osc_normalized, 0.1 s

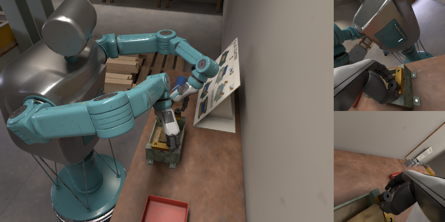R 507 -91 118, 0 0 -100, 49 -87 0, 33, tips 15 23 124, 24 71 125, 6 71 125. L 505 83 119, -1 -1 -100, 80 60 -1, 34, tips 15 -22 124, 23 -71 125, 7 -71 125. Base. Camera 581 -613 767, -13 72 -68, 98 19 2

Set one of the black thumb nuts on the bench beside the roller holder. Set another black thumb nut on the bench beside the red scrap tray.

[0.001, -0.004, -0.003, 0.000, 0.000, 0.000, 0.61, 0.000, 0.026, 0.000, 0.000, -0.026, 0.000, 0.000, -0.008, 0.000, 0.000, 0.000, 0.000, 0.000, 0.000, 0.000, 0.53, 0.000, 0.000, 0.000, 0.000, 0.000, 0.000, 0.000, 0.000, 0.000, 0.000, 0.000, 0.000]
